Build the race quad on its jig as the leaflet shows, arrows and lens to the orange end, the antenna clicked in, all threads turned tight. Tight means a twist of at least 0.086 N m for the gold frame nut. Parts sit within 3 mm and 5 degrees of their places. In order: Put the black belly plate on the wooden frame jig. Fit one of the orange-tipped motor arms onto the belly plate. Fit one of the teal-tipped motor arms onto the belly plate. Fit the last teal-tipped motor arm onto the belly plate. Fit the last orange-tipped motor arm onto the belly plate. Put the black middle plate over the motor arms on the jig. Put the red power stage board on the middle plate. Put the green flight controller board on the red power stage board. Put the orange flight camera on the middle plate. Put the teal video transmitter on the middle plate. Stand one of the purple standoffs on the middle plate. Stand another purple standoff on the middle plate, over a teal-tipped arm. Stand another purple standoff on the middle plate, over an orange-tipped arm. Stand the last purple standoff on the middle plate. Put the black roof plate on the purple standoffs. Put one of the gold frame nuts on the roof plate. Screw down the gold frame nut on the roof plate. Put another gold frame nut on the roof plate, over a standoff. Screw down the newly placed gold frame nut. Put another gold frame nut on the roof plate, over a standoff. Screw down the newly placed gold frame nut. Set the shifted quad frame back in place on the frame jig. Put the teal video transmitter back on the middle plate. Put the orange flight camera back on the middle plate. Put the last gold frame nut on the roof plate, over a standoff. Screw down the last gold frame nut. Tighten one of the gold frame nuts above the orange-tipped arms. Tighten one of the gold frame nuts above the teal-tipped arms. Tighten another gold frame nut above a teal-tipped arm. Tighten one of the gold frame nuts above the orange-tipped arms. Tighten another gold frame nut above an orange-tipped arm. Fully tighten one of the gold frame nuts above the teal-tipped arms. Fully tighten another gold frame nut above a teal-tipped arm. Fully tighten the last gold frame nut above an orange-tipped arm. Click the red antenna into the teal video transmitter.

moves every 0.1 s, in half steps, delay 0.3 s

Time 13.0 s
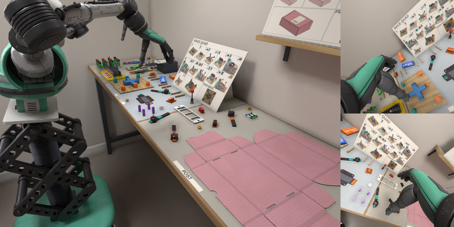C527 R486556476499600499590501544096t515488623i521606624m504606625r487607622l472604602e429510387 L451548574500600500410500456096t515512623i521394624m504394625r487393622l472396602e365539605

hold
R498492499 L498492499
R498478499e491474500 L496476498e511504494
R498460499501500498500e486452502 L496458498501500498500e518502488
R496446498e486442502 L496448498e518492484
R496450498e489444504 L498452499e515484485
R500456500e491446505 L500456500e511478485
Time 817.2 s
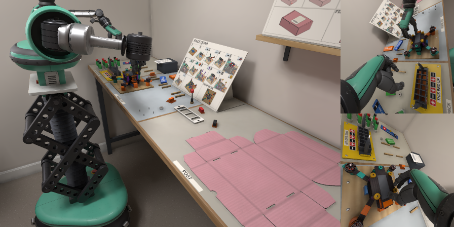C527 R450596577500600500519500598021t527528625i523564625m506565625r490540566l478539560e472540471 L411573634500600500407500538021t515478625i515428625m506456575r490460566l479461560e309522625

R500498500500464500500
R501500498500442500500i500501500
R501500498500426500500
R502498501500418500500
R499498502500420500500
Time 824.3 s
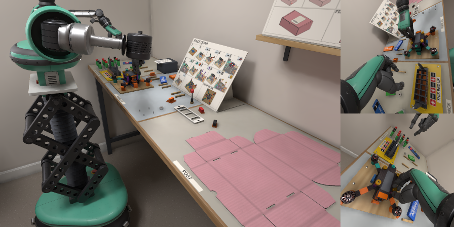C527 R450597576500600500465500594004t514536624i523556625m506555624r490540565l479539558e472539472 L411573634500600500407500538021t515478625i515428625m506456575r490460566l479461560e309522625

Rt508516495l501500498
Rt509516494
hold
Rt505517494m500493497
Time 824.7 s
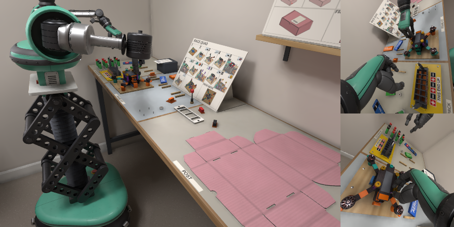C527 R450597576500600500470500595004t514536624i524556625m505555624r490540561l479540555e472539471 L411573634500600500407500538021t515478625i515428625m506456575r490460566l479461560e309522625

hold
Rt503516494m500494497
Rm500494498
Rt500510496
Rt498506498
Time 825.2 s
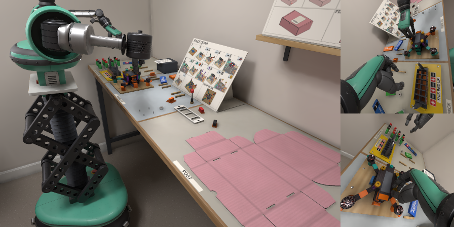C527 R450597576500600500469500595005t520535624i524556625m505555624r490540560l479540554e472539471 L411573634500600500407500538021t515478625i515428625m506456575r490460566l479461560e309522625

Rt498505498
hold
hold
Rt497490502i500504500m501504500
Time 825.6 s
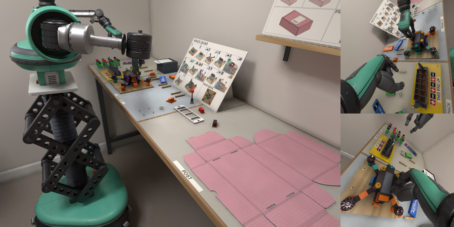C527 R450597577500600500469500595000t526547620i523552624m505553624r490540560l480540554e472539471 L410573634500600500407500538021t515478625i515428625m506456575r490460566l479461560e309522625

Rt497490502i499504500
Rt497488503m501504500
Rt496485503i500504500m501504499
Rt495486503m500504500
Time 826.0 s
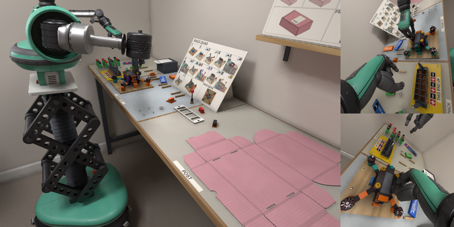C527 R450597577500600501470499595000t526548619i523553624m506554624r490540560l480540554e472539471 L410573634500600500407500538021t515478625i515428625m506456575r490460566l479461560e309522625

R501502498t495485502i501504500m500504500
Rt498491501i500504500m499505500
Rt500498501i499506501m498505501
Rt500502501
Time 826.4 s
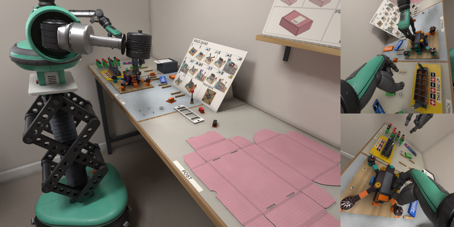C527 R450597576500600501470500595013t523531623i523558624m507560624r490540560l480540554e472538471 L411573634500600500407500538021t515478625i515428625m506456575r490460566l479461560e309522625

Rt500503501i499503501
Rm499501500
hold
R500500500500498500500t494502499i502501500m502500500r500500506l499499505
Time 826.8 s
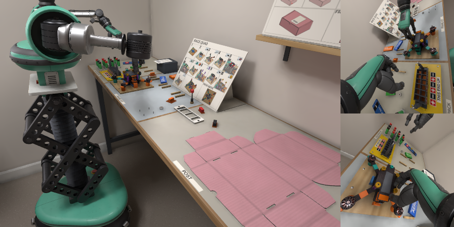C527 R450597576500600500470500595025t521525624i522564625m505565625r490540560l480540554e472539471 L411573634500600500407500538021t515478625i515428625m506456575r490460566l479461560e309522625

R500498500500486500500i502500500r500500503l500499504
R500496500500470500500r500500504l500500504
R501496498498450499500
R501498498498440499500
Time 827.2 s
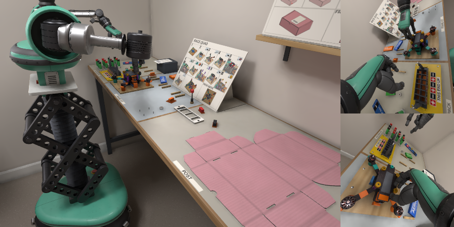C527 R450597576500600500468500595024t518527624i523566625m505566625r490540563l479539557e472539471 L411573634500600500407500538021t515478625i515428625m506456575r490460566l479461560e309522625

R500498500500446500500
R500500500502458501500e495506527
R500502500500478500500
hold
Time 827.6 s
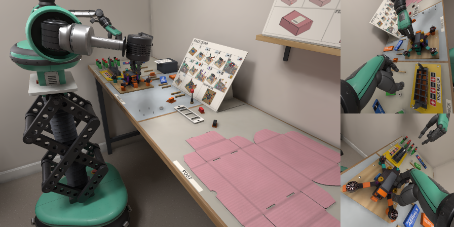C527 R450596576500600500436500577023t515528624i523566625m506566625r490540566l479539559e472541475 L411573634500600500407500538021t515478625i515428625m506456575r490460566l479461560e309522625

hold
R501500498500500500500t500501500i500498500m500497500
R501502498t500507500i500496500m500495500
Rt500509500i500496500m500495500
Rt500503500i500495500m500495500
